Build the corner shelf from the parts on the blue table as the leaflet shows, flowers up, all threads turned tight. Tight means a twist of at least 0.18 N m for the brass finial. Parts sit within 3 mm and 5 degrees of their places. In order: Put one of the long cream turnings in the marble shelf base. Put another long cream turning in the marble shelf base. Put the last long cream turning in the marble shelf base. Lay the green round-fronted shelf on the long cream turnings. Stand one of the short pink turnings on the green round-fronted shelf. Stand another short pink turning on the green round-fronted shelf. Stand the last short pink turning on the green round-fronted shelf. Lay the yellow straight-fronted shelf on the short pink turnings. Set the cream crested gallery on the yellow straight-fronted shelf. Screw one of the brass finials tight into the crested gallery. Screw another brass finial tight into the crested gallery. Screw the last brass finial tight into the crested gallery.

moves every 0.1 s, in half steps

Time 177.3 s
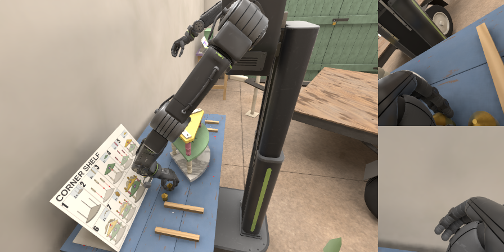C534 R478565541475584452411500546030t513518604i517561605m503560605r490561602l476562592e575493553 L472677387500600500404500473013t513476604i520457605m506444605r492466553l483467548e485573364

Lr500500498l500500498
Lt500492498i499502499m499507498r500500498l500500498
hold
Lt500495499i500501500m500504499r500500498l500500498
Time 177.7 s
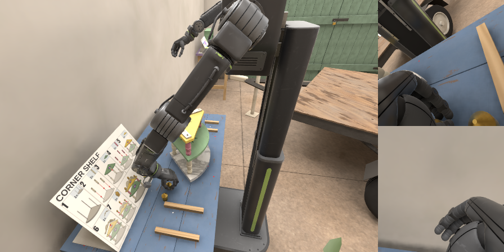C534 R478565541475584452411500546030t513518604i517561605m503560605r490561602l476562592e575493553 L472677387500600500404500473002t513469603i519458604m505450604r492467551l482467546e485573364

Lt500501500i501498501m500499500l500500499
Lt500508501i502489502m500493501r500500501l500500501
Lt499515501i501480501m500487501l500500503
Lt499516501i501479500m500486501r500499504
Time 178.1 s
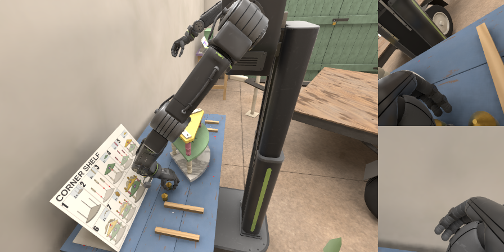C534 R478565541475584452411500546030t513518604i517561605m503560605r490561602l476562592e575493553 L472677387500600500404500473023t513478604i520445606m505441605r492467552l482467547e485573364

Li500486500
Lr500499503l500500501
Lr500500502l500500501
Ll500500501
Ll500500501
hold
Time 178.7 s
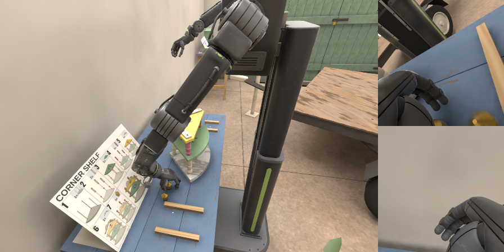C534 R478565541475584452411500546030t513518604i517561605m503560605r490561602l476562592e575493553 L472677387500600500404500473040t512487604i520435606m505434605r492466555l482467549e485573364

L500498500
L498498505
L495500510
L495500515
L494500513
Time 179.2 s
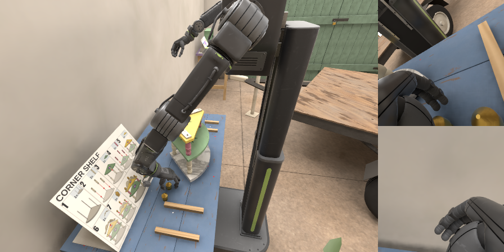C534 R478565541475584452411500546030t513518604i517561605m503560605r490561602l476562592e575493553 L471677389500600500404501473040t512487604i520435606m505434605r492466556l482467549e484573366

hold
hold
hold
L502498499
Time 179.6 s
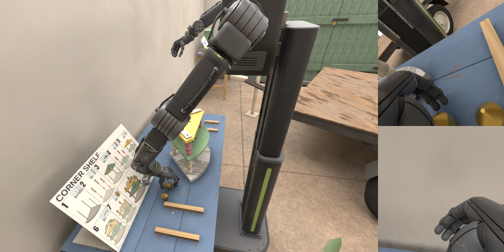C534 R478565541475584452411500546030t513518604i517561605m503560605r490561602l476562592e575493553 L470677390500600500404500473040t512487604i520435606m505434605r492466556l482467549e484573367

hold
hold
L497500503
L493500509t500497501i500504500m500503500
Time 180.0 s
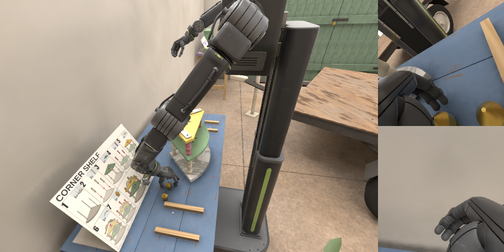C534 R478565541475584452411500546030t513518604i517561605m503560605r490561602l476562592e575493553 L470677391500600500404500473040t512487604i520435606m505434605r492466556l482467549e484573367

L493498511t500495501i500506500m500505500
L496498506i500506500
Lt500495500i500506500m500505500
Lt500494500i500506500m500505500
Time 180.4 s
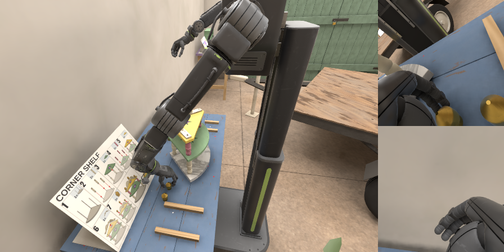C534 R478566541475584452411500546030t513518604i517561605m503560605r490561602l476562592e575493553 L469677392500600500404500473029t512482605i520441606m505439605r492466556l482467549e484574369

Li500506500m500505500
Lt500495500m500505500
Lt500500499i499501499m500505500
Lm500505500
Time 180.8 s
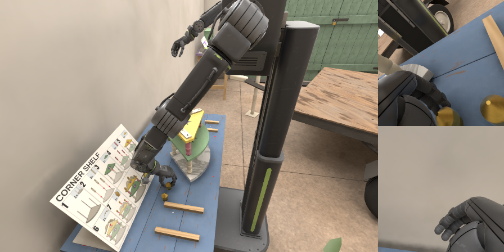C534 R478565541475584452411500546030t513518604i517561605m503560605r490561602l476562592e575493553 L469677392500600500404500473023t512480605i520444606m505445606r492466556l482467549e484574369

Lt501494499i499505499m500501500
Lt501488498i499507499m500501499r500500499l501500499
Lt501486497m500501498r500500497l501500498
Lm500503498
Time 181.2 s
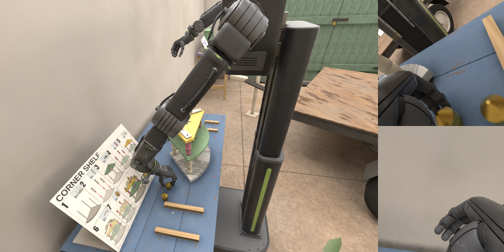C534 R478565541475584452411500546030t513518604i517561605m503560605r490561602l476562592e575493553 L469677392500600500404500473021t512478605i520445606m505445605r492466554l482467548e484574369

Li499507498l500500498
Lt502489498i499508498r500500498l500500498
Lm500504499r500500498
Lr500500498l500499498
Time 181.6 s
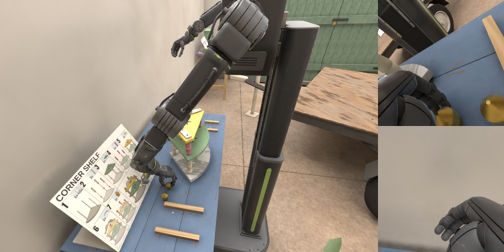C534 R478565541475584452411500546030t513518604i517561605m503560605r490561602l476562592e575493553 L469677392500600500404500473021t512478605i520445606m505445605r492466551l482467546e484574369

Lt502488497r500500498
Lr499500498l500499498
L501490497t502487497m500504498r499500498
L501474497i499508498r500499498l500499498e481476465
L499448498500502500500m500505498
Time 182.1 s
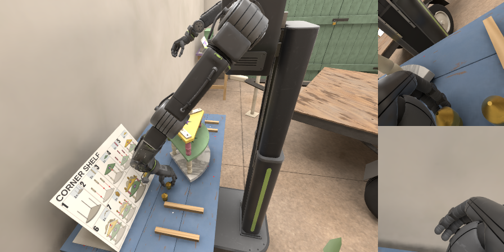C534 R478565541475584452411500546030t513518604i517561605m503560605r490561602l476562592e575493553 L469675392500600500404500473021t512478605i521445606m505445605r491466549l482466544e483572367

L499420503t502486496i499509497
L495398510502504499500r500499499
L489384521502508499500
L484378532502510499500
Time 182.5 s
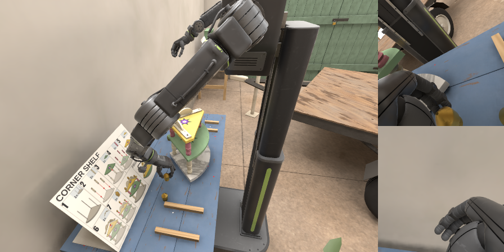C534 R478565541475584452411500546030t513518604i517561605m503560605r490561602l476562592e575493553 L468660394500600500403500475020t512478605i521445606m505445605r492465547l482465543e477562354

L480374539499512498500e461432476
L477374542499512498500e462434489
L476374545499514498500e459428498
L475374543499514498500e453418511
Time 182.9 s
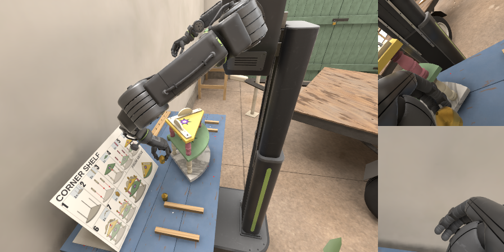C534 R478565541475584452411500546030t513518604i517561605m503560605r490561602l476562592e575493553 L464639401500600500402500482020t512478605i521445606m505445605r492465547l482465543e471550350

L475374543500514500500e448404521
L476374545502514499500e451400529
L479374546501514497500e456398536
L483376551499514498500e460396547
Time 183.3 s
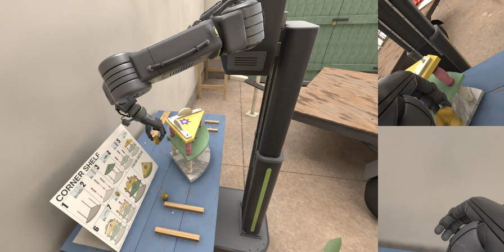C534 R478565541475584452411500546030t513518604i517561605m503560605r490561602l476562592e575493553 L460618409499600501400500490020t512478605i521445606m505445605r492465547l482465543e463533354

L485378557499516498500e467406555
L493388569499518498500e472414568
L507402583499520498500e478434574
L528436592500520500500e482462585
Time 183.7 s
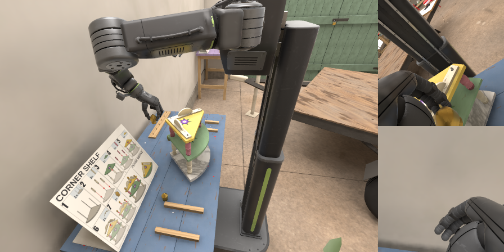C534 R478566541475584452411500546030t513518604i517561605m503560605r490561602l476562592e575493553 L458599420500600500400500500020t512478605i521445606m505445605r492465547l482465543e458518364

L547478600500518500500e488494594
L559518597500516500500e494520594
L565540589502514499500e500536592
L559544574502510499500t503486497i498509498r499499499e504536580
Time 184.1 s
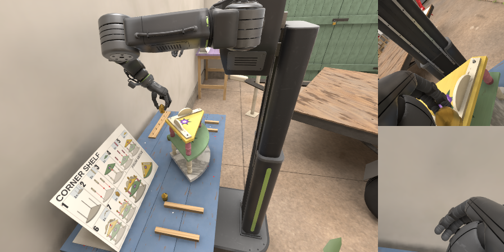C534 R478565542475584452411500546030t513518604i517561605m503560605r490561602l476562592e575493553 L467599437500600499401500511020t512478605i521445606m505445605r492465547l482465543e456519380

L548536555502508499500
L531526533
L516512515
hold
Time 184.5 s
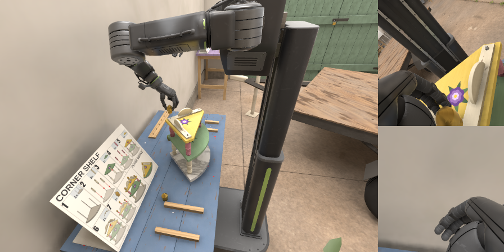C534 R478565542475584452411500546030t513518604i517561605m503560605r490561602l476562592e575493553 L473604445501600500401501514020t513478605i521445606m505445605r491464547l482465543e457523388

L504500499
hold
hold
L500512496
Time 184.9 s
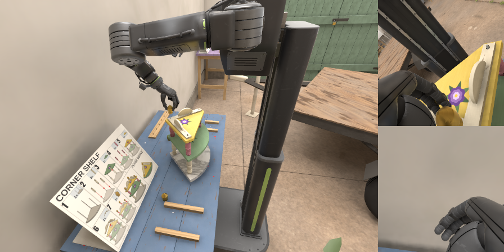C534 R478565541475584452411500546030t513518604i517561605m503560605r490561602l476562592e575493553 L473604445501600500401501514020t513478605i521445606m505445605r491464547l482465543e457524388

L500526494
L500534494
L500530494
L500524496
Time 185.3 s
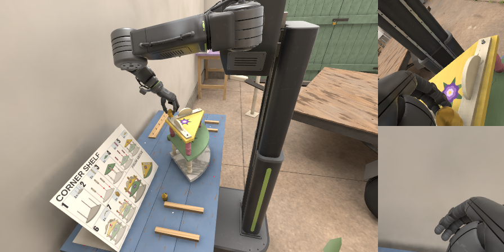C534 R478565541475584452411500546030t513518604i517561605m503560605r490561602l476562592e575493553 L473609444501600500401501514020t513478605i521445606m505445605r491464547l482465543e458527388

L501520497
hold
hold
hold
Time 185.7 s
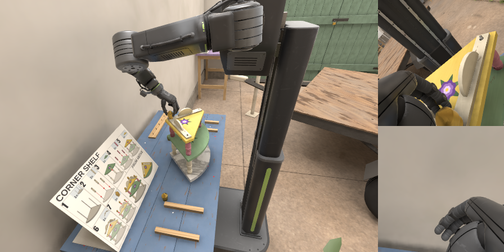C534 R478566542475584452411500546030t513518604i517561605m503560605r490561602l476562592e575493553 L473611445501600500401501514020t512478605i521446606m505446605r491464547l482465543e458529389

L502500495501500502500
hold
hold
L501500497
L501500497500508500500
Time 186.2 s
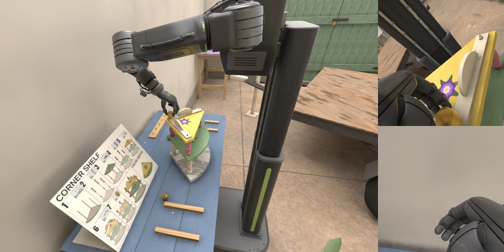C534 R478565542475584452411500546030t513518604i517561605m503560605r490561602l476562592e575493553 L473612445500600500401500514020t512478605i521446606m505446605r491464547l482465543e458529389

L502500499501524502500e503496526
L502500499501550502500
L502500499501582502500e512488568
L502500499500606500500e519478591
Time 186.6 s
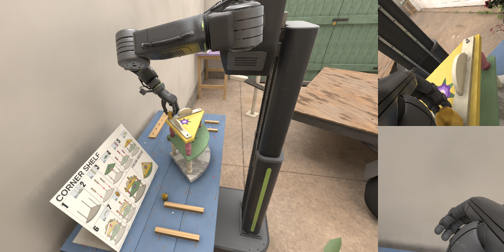C534 R478565541475584452411500546030t513518604i517561605m503560605r490561602l476562592e575493553 L473612445499600501408499539020t513478605i521445606m505446605r491464547l482465543e459528395

L502500499498618501500e525458604
L501500497498624501500e530448600
L501498497498624501500e533448588
L501498497498606501500
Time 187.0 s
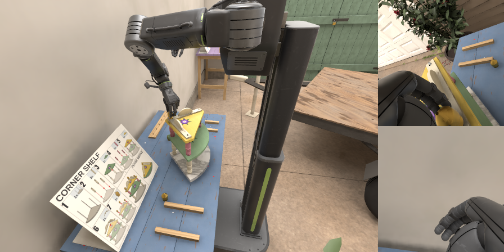C534 R478565541475584452411500546030t513518604i517561605m503560605r490561602l476562592e575493553 L473612445500600501455499589020t514478605i521445606m505446605r491464547l482465543e463520411

L501500497498572501500
L502500499500528500500t500493498i499505498m500502499
L499500498501482502500t500501500i500501500m500501500
L500500500501444502500i500499500m500499500
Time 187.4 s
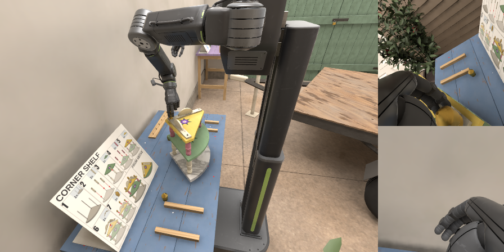C534 R478565541475584452411500546030t513518604i517561605m503560605r490561602l476562592e575492553 L473612445500600500479500598021t514478605i521444606m505445605r491464547l482465543e465518414

L502500499500414500500t500502500i500499500m500499500
L502500499502398499500t501502500i500498500m500498500e476540436
L501500497502390499500t501503500i499498500m500498500
L500500496502386499500t500504500i499494499m500495500r500501503l500501503
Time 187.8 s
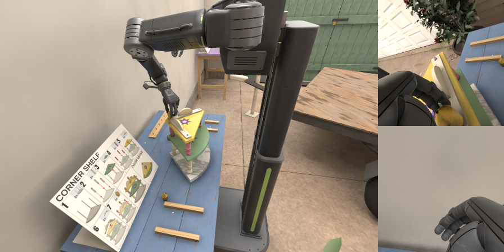C534 R478566542475584452411500546030t513518604i517561605m503560605r490561602l476562592e575492553 L473612445499600500431499572026t514481605i521441606m505442605r491464547l482465543e461524405

L502498495502386499500t499503500m500496500
L502498495502402499500t498493499i499508499m500505500r500502508l501502507e483508425
L500498496501430497500i499506500m500505500
L501498497499460498500i499506500m500505500
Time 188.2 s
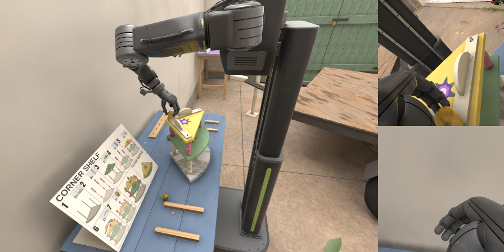C534 R478565541475584452411500546030t513518604i517561605m503560605r490561602l476562592e575493553 L473612445499600500403499522023t512479605i520443606m505443605r491466554l482467549e458526393

Lt501500500m500505500
L504498499500494500500t501500500m500506500
Lt501495499i500504499m500502499
Lt501489498i500505499m500502498r500500498l500500498
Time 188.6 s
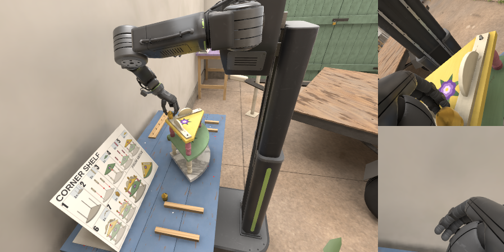C534 R478565542475584452411500546030t513518604i517561605m503560605r490561602l476562592e575493553 L473612445500600500401500515023t512480605i520444606m505446606r491466555l482467550e458526391

Lt501488497
Li499505499m500503499r500500498
Lr500500498l501500498
L503500497500524500500m500504499r500500498
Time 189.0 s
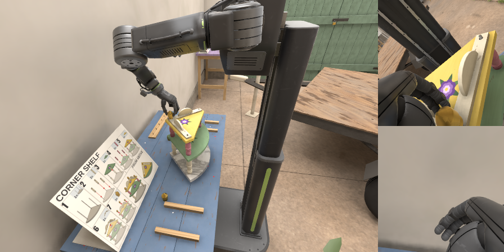C534 R478565542476584452411500546030t513518604i517561605m503560605r490561602l476562592e575493553 L473612445500600500401500515021t512478604i520444606m505445605r491466553l482467548e458526391

L503500497501568502500r500500498l501499498e511498552
L503500497501608502500
L502498499500630500500t501489497i500506498r500500498l500500498e525480597
L502498499498638501500t501487497i500507498m500504498r500500498l500500498e532458605
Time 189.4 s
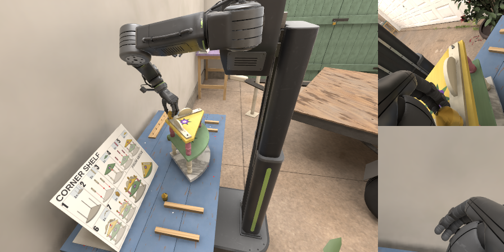C534 R478565541475584452411500546030t513518604i517561605m503560605r490561602l476562592e575493553 L473612445500600501421499561021t512478604i520444606m505446605r491466551l482467546e460525401

L501498497498640501500t501486497m500505498e536448602
L501498497498620501500t500487497i499508498r500499498l500499498
L499498498498582501500
L499498498498532501500t500494499i499504499m500503499l500500499
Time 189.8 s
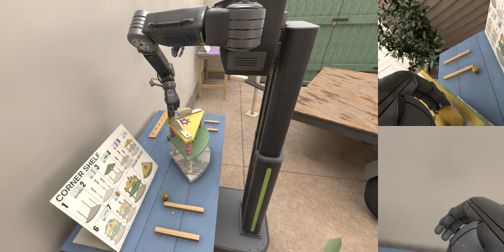C534 R478565542475584452411500546030t513518604i517561605m503560605r490561602l476562592e575493553 L473612445500600500479500598020t513477604i521443606m505445605r492465548l482466543e465518414

L499498498501484502500t500501500i500501500m500501500r500501501l500501501e500500500
L499498498501444502500i500499500m500499500
L499500498501414502500t500502500i500498500m500499500
L501500497500396500500t501502500i500498500m500498500e475544432
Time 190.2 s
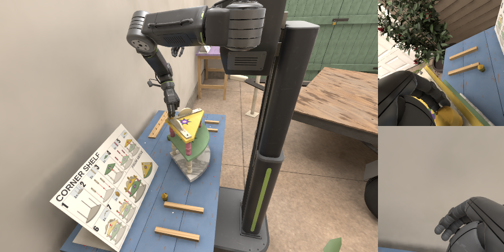C534 R478565541475584452411500546030t513518604i517561605m503560605r490561602l476562592e575493553 L473612445499600500458499591024t512479605i521442606m506443606r492466549l482467544e464520412

L501500497502388499500t501503500i500497500m500498499
L500500496502386499500t500503500i500497500m500497500
L500498496502386499500m500497500r500500501l501500501
L502498495501402497500t500494500i499507500m500505500r500500506l501500506e484510427
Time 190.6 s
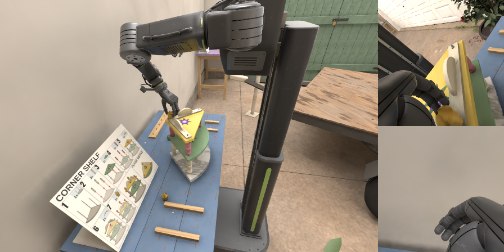C534 R478565541475584452411500546030t513518604i517561605m503560605r490561602l476562592e575493553 L473612445499600500411499546030t513482605i521438606m506440606r492466549l482467545e459526398

L503498497501430497500t500494500i499507500
L501498497501460497500t500494500i499507500l500500504
L502500499500482500500t501500500m500503500
Lt502494499i500504499m500503499
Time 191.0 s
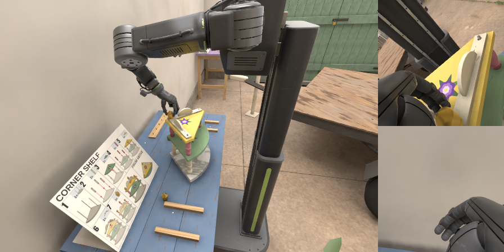C534 R478565541475584452411500546030t513518604i517561605m503560605r490561602l476562592e575493553 L473612445500600500401500515023t512479605i520444606m506444606r492466555l482467550e458526391

Lt502489497i499506498m499505498r500499498l500500498
Lt502485496i499507497m499506497r500500497
Ll501500498
L501498497502508499500i499507498r500500498l501499498
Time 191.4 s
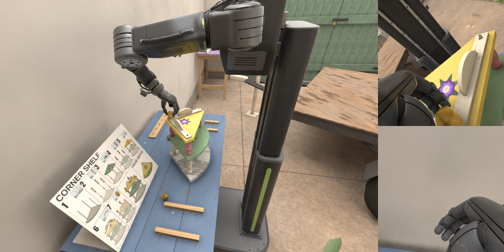C534 R478565541475584452411500546030t513518604i517561605m503560605r490561602l476562592e575493553 L473612445499600500401500515021t512478605i520445605m505445605r492466553l482467548e458526391

L503498497500546500500t502487497r500500498
L503498497500588500500r500500498l500500498e514498567
L503498497500620500500e521490592
L502498499498634501500r500500498l500500498e530464604
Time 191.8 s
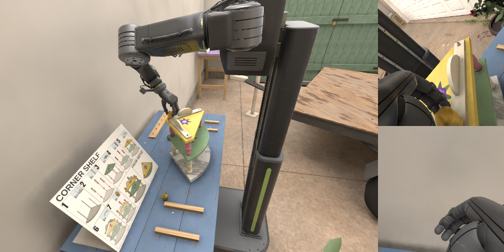C534 R478565541475584452411500546030t513518604i517561605m503560605r490561602l476562592e575493553 L473612445500600500410499544021t512478605i520444605m505445605r492466551l482467546e460526400

L501498497498640501500e534456603
L501498497499634503500e535452589
Re501506502 L501498497498602501500t500488497i499509498r500499498l500499498
L501498497498558501500t500491498i499507499m500504499l500500499
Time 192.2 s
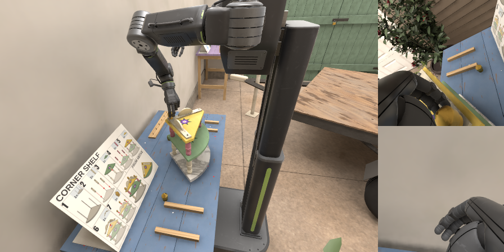C534 R478565542475584452411500546030t513518604i517561605m503560605r490561602l476562592e575492553 L473612445500600500474499597021t513477605i520444606m505445605r492466549l482466544e465519414

L499498498500506500500t500497499i500503499m500502499r499500500
L499498498500464500500t500501500i500499500m500499500r500501501l500500501
L499498498500428500500t500502500l500500501
L501498497500404500500t501502500i500498500m500499500
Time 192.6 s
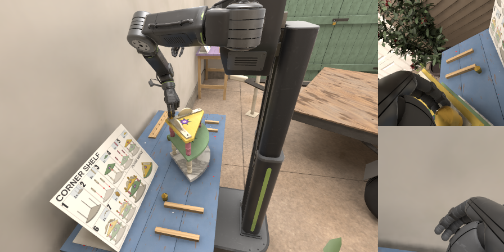C534 R478565541475584452411500546030t513518604i517561605m503560605r490561602l476562592e575493553 L473612445500600500464500593024t513479605i521442606m505443605r492466549l482466544e464520412

L501500497500392500500t501502500i500498500m500498500e476540430
L501500497502388499500t500504500i499496500m500496500
L500500496502386499500
L502500495502390499500t499496500i499506499m500504500r500500507l501501506e480514418
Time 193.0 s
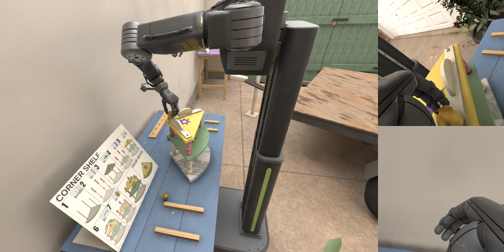C534 R478565542475584452411500546030t513518604i517561605m503560605r490561602l476562592e575493553 L473612445499600500415499553031t513482605i520439606m505440605r492467549l482466545e460525400

L503498497500414500500t500493500i500508499
L501498497500444500500
Lt500499500i500501500m500506500
L501500497502490499500t501495499i499502500m500502499
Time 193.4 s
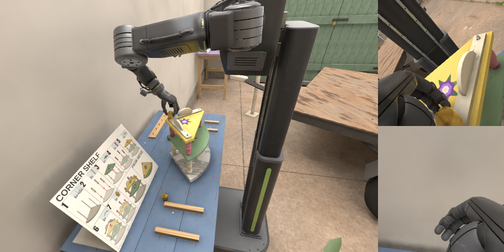C534 R478565541475584452411500546030t513518604i517561605m503560605r490561602l476562592e575493553 L473612445499600500401499516023t512479605i521444606m505444606r492467556l482467550e458526392

Lt502491498i499505499m500504498r500499498l500500498
Lt502487496i499506498m500504497r500500497
Lt502490497m500504498
L503498497t502491498r500500498l501500498
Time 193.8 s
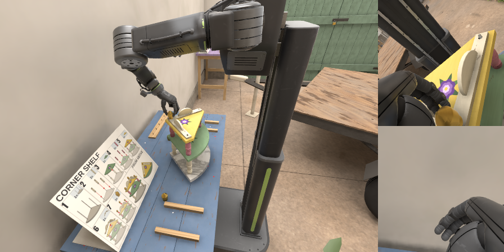C534 R478565542475584452411500546030t513518604i517561605m503560605r490561602l476562592e575493553 L473612445500600500401500515021t511478604i520444605m505445605r492466553l482467549e458526391

L503498497500524500500r500500498
L503498497500568500500i499505499r500500498l501500498e511498553
L503498497500608500500
L504498499498630501500m500503499r500500498l500500498e526478599
